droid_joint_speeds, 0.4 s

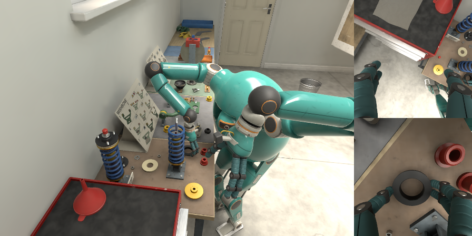R joints 120 45 -119 139 66 -54 19, 280 -104 20, 0 0 -100, -25 97 0, 74, tips 0 -49 145, 12 42 146, -12 42 147. L joints 34 128 9 104 -55 78 -72, 450 367 412, 37 -6 -93, -17 -99 0, 126, tips 0 75 145, 12 -74 147, -12 -74 147. Torso joints 416. Base. Camera 741 686 895, -36 -73 -58, -90 44 0

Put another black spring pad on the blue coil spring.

[0.44, 0.36, 0.12, 0.11, 0.67, 0.00, -0.45, 0.53, 0.000, 0.000, 0.000, 0.000, 0.000, 0.000, 0.000, 0.000, 0.000, 0.00, 0.00, 0.00, 0.00, 0.00, 0.00, 0.00, 0.00, 0.000, 0.000, 0.000, 0.000, 0.000, 0.000, 0.000, 0.000, 0.000, 0.000, 0.000, 0.000, 0.000]
